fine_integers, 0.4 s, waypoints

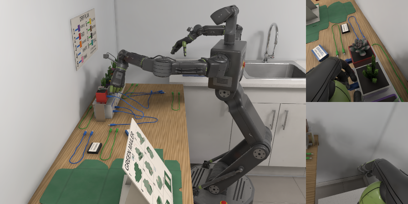R 430 -299 198, 11 41 -91, 96 -27 0, 96, tips 15 -12 123, 21 106 124, 4 106 125, -13 107 122, -28 104 102. L 594 422 131, 42 -3 -91, 39 -90 21, 10, tips 15 -30 107, 17 -65 108, 7 -44 67, -10 -42 59, -22 -40 54. Base. Camera -238 1729 764, 36 -84 -41, -92 -40 -1
43043,-29893,19826,-22571,-17128,-5025,9600,1495,-1208,12305,2111,10568,12423,395,10634,12532,-1254,10671,12162,-2814,10437,10222,59376,42155,13112,28732,6583,6226,963,1472,-2989,10684,1735,-6525,10827,656,-4379,6668,-966,-4171,5873,-2173,-4011,5367,0,0,0

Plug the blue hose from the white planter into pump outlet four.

43014,-29874,19845,-22564,-17123,-5030,9600,1492,-1200,12307,2113,10562,12425,393,10631,12533,-1256,10666,12164,-2815,10434,10224,58656,41986,13490,28791,6019,6569,926,1651,-2998,10628,1751,-6447,10776,656,-4396,7404,-965,-4146,6403,-2181,-3992,5757,-20,3,1
